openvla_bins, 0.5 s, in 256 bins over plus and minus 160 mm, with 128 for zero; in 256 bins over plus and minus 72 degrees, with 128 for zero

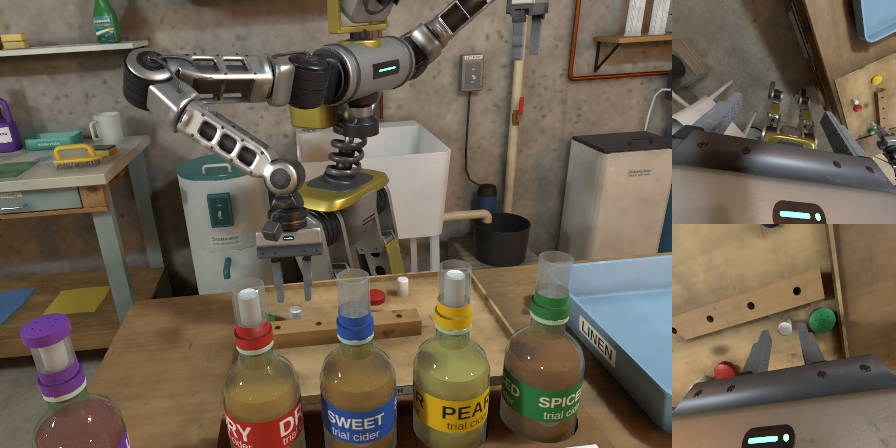R -74 124 909, 6 98 19, -100 6 0, 37. L 408 -369 1099, 5 92 38, -57 34 -74, 110. Base. Camera 529, -5 -92 -38

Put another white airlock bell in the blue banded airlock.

128 139 131 128 128 128 85 128 128 128 128 128 128 255 128 128 128
